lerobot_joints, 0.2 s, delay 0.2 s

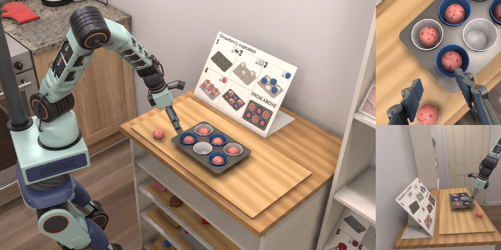R joints 61 31 68 135 -76 33 -103, 455 -32 101, 34 -7 -94, -21 -98 0, 59. Torso joints 391. Camera -115 -1353 1180, 34 72 -60, 90 -43 -1
{"j1.pos": 61.2, "j2.pos": 30.7, "j3.pos": 67.6, "j4.pos": 135.1, "j5.pos": -75.7, "j6.pos": 32.5, "j7.pos": -103.3, "grip.pos": 43, "t1.pos": 391.4}

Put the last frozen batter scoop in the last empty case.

{"j1.pos": 56.5, "j2.pos": 28.5, "j3.pos": 70.8, "j4.pos": 139.6, "j5.pos": -71.8, "j6.pos": 33.3, "j7.pos": -99.5, "grip.pos": 43, "t1.pos": 391.3}
